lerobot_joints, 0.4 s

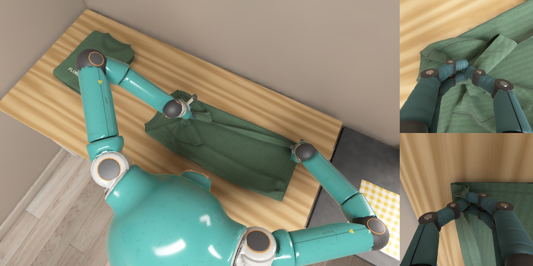R joints 80 76 -78 112 60 -60 -115, 531 -280 843, 41 -1 -91, -91 -1 -41, 0, tips 0 -6 143, 12 7 145, -12 7 144. L joints 119 71 -122 133 -132 55 -11, 460 212 884, 49 1 -87, -37 -91 -21, 0, tips 0 5 143, 12 -5 145, -12 -7 145. Torso joints 452. Base. Camera -10 -95 1958, 34 18 -92, 48 -88 0
{"right_j1.pos": 79.7, "right_j2.pos": 75.6, "right_j3.pos": -78.1, "right_j4.pos": 112.1, "right_j5.pos": 60.0, "right_j6.pos": -60.0, "right_j7.pos": -114.9, "right_grip.pos": 0, "right_thumb_x.pos": 0.0, "right_thumb_y.pos": -6.0, "right_thumb_z.pos": 142.7, "right_index_x.pos": 11.5, "right_index_y.pos": 6.9, "right_index_z.pos": 144.8, "right_middle_x.pos": -11.5, "right_middle_y.pos": 7.0, "right_middle_z.pos": 144.3, "left_j1.pos": 118.9, "left_j2.pos": 70.7, "left_j3.pos": -121.5, "left_j4.pos": 132.9, "left_j5.pos": -131.6, "left_j6.pos": 54.9, "left_j7.pos": -11.3, "left_grip.pos": 0, "left_thumb_x.pos": 0.0, "left_thumb_y.pos": 5.5, "left_thumb_z.pos": 142.8, "left_index_x.pos": 11.5, "left_index_y.pos": -5.4, "left_index_z.pos": 144.9, "left_middle_x.pos": -11.5, "left_middle_y.pos": -6.6, "left_middle_z.pos": 145.0, "t1.pos": 452.3, "forward.pos": 0.0, "left.pos": 0.0, "turn_left.pos": 0.0}

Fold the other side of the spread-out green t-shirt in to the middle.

{"right_j1.pos": 76.7, "right_j2.pos": 76.6, "right_j3.pos": -78.4, "right_j4.pos": 115.3, "right_j5.pos": 53.5, "right_j6.pos": -58.1, "right_j7.pos": -110.2, "right_grip.pos": 0, "right_thumb_x.pos": 0.0, "right_thumb_y.pos": 13.8, "right_thumb_z.pos": 130.7, "right_index_x.pos": 11.5, "right_index_y.pos": -9.7, "right_index_z.pos": 136.6, "right_middle_x.pos": -11.5, "right_middle_y.pos": -8.6, "right_middle_z.pos": 136.4, "left_j1.pos": 113.6, "left_j2.pos": 69.4, "left_j3.pos": -121.8, "left_j4.pos": 135.7, "left_j5.pos": -137.8, "left_j6.pos": 57.2, "left_j7.pos": -6.1, "left_grip.pos": 0, "left_thumb_x.pos": 0.0, "left_thumb_y.pos": -13.8, "left_thumb_z.pos": 131.4, "left_index_x.pos": 11.5, "left_index_y.pos": 10.2, "left_index_z.pos": 136.7, "left_middle_x.pos": -11.5, "left_middle_y.pos": 9.7, "left_middle_z.pos": 136.6, "t1.pos": 452.9, "forward.pos": 0.1, "left.pos": -0.2, "turn_left.pos": 0.0}
